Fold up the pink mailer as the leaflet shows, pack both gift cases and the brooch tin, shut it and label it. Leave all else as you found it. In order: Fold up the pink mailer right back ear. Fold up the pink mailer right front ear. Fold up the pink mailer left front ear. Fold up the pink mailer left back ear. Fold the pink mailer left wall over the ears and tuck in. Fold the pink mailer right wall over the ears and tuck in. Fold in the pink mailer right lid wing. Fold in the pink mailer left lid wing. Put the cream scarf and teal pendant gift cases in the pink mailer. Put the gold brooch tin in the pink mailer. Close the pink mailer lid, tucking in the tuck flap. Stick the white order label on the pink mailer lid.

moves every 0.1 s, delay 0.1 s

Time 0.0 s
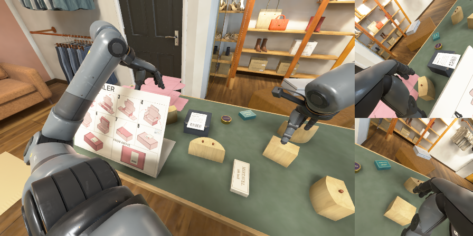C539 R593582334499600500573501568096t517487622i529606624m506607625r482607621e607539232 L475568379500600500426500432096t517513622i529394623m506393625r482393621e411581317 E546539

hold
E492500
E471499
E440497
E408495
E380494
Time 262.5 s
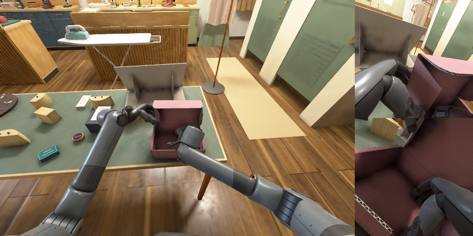C546 R506653355497600500485499599071t516502623i527589625m506589624r484590621e581613273 L479623373581559500500500400047t516487624i526423625m506424625r485423621e422621264 E503546

L502500505t501495500i500505500m500505500r500505500
L502500505t501495500i500505500m500505500r500506500
L502500505t501500500i500499500m500505500r501506500
L502500504t501499500i500501500m500501500r501506500
L502500504t502489499i500505499m500501499
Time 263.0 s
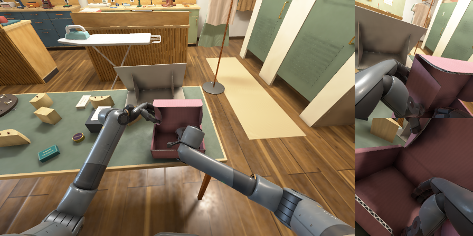C546 R506653355497600500485499599071t516502623i527589625m506589624r484590621e581613273 L480622374581559500500500400041t515486624i526428625m506430625r485431621e423621265 E503546

L502500504t502489499m500501499r500502499
L502500504t502489498i500505499m500502499r500503499
L501500504t501492499i500505500m500503500
L501500505t501492499i500506499m500503500
L501500505t501492499i500506499m500504500r500502499
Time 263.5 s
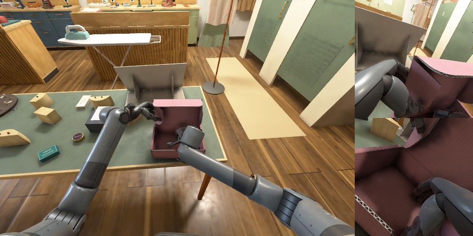C546 R506653355497600500485499599071t516502623i527589625m506589624r484590621e581613273 L481622375581559500500500400030t516478623i525432624m506432624r486434621e423620266 E503546

L502500504t501490498i500507498m500504499r500501500
L502500504t501490498i500507498m500504499
L501500504t501490498i500507498
Lt501490498i500507499m500503500r500501500
Lt501490498i500507499m500503500
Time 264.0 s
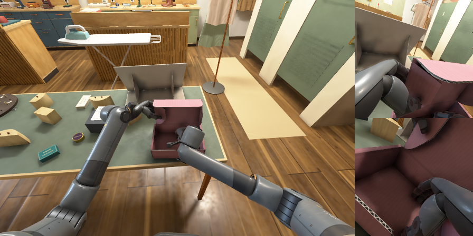C546 R506653355497600500485499599071t516502623i527589625m506589624r484590621e581613273 L482621376581559500500500400016t516471622i525439623m506438623r486436621e423620267 E503546

L500501502t501490498i499507499m500504500r500502500
Lt501489497i499508497m500504499
Lt501488497i499509497m500505499r500502500
Lt501488497i499509497m500505499
Li499509498m500504499r500502499
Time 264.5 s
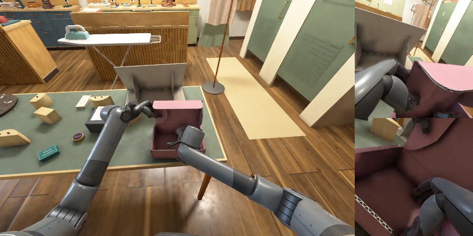C546 R506653355497600500485499599071t516502623i527589625m506589624r484590621e581613273 L482621376581559500500500400003t517464621i524444622m506443623r486438621e423620267 E503546

Lt500488496i499510497m500505498r500502499
Lt500489496i499509497r500501500
Lm500505499
Lt501488496
Li499509497m500505498r500501500
Lt501487496m500506498
hold
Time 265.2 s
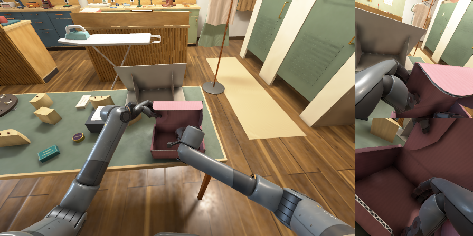C546 R506653355497600500485499599071t516502623i527589625m506589624r484590621e581613273 L482621376581559500500500400002t516464622i524446623m506445624r486441620e423620267 E503546

hold
L500503503
Lt500486495i499510496m500506497r500501500
Lt500484495m500507497
Lt501481493i499512495r500502500
Lt501479492i499513495m500508496
L500503502t501481492i499512495m500507496
L496503500t500492497i500505498m500503498
L491503498t500501500i500499500m500499500r500499500
L487503497t500501500i500499500m500499500r500497500
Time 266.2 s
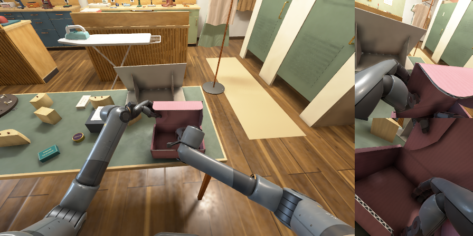C546 R506653355496600500485499599070t516502623i527589625m506589624r484590621e581613273 L481621375581559500500500400003t516465622i524446624m506445624r486443620e423620267 E503546

L484502496t500502500i500498500m500499500r500497500
L485501497t500501500i500499499m500499499r500496500
L486500499t500503500i500496499m500497499r500495500
L487499500t501510500i501488499m500491499r499490500
L487499501t502516501i502481500m500483500r499490501
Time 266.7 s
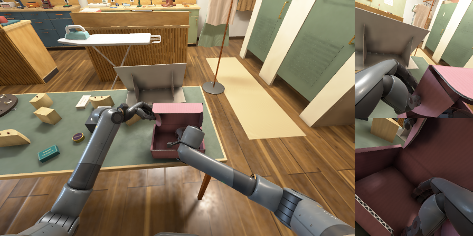C546 R506653355497600500485499599070t516502623i527589625m506589624r484590621e581613273 L474621373581559500500500400013t515470623i525440624m506440624r486437620e419620264 E503546

L487499501t501511501r499489501
L487500501i501493501
L487500502t500501500
L486500502
L487499501i500501500
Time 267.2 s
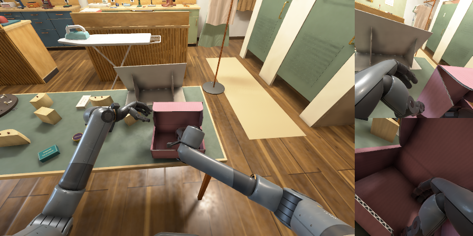C546 R506653355497600500485499599070t516502623i527589625m506589624r484590621e581613273 L467620373581559500500500400042t516482624i526423625m506424624r485424621e416619263 E503546

L487499501
L492500502
hold
hold
hold
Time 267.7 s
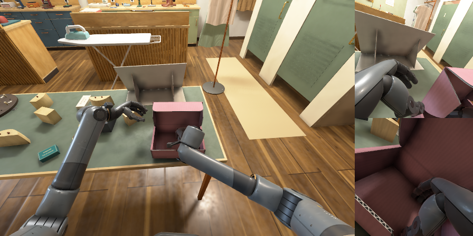C546 R506653355497600500485499599070t516502623i527589625m506589624r484590621e581613273 L462619373581559500500500400042t516482624i526424625m506424624r485424621e414618263 E503546

hold
R501495497501501500500t501504501i500496500m500497501r501494500 L486493486503502506500t500505500i500495500m500495500r500495500
R501476495505502501500t501513501i499491500m500494501 L475483471505504512500t500510500i501490500m500490500r499490500
R500460491511503502500t501522499i499486499m500490499 L480477470506505515500t500515500i501486500m500486500r499486500
R500458482514503501500t502528496i499483498m500489498 L491474477506505517500
R504460474513502500500t500495500i500504500m500501500e514500486 L501477487506503518500e488491502
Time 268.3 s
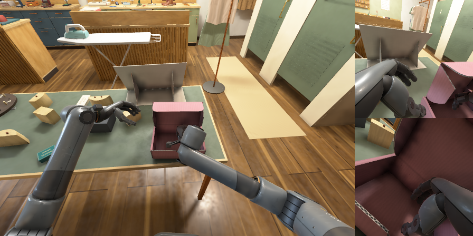C546 R506642352496599511488489599043t517519623i526577624m506581624r484584621e584613268 L454612362569572501494507400066t516494624i527412625m506412624r484412621e405614255 E503546

R509461469510501499500 L506480495506502517500e492492508
R517460470506499499500 L509481498506503517500
R524461472 L510479498505503518500
R529462474500498500500 L511479498505502518500
R531463478500498500500 L512479499506502517500
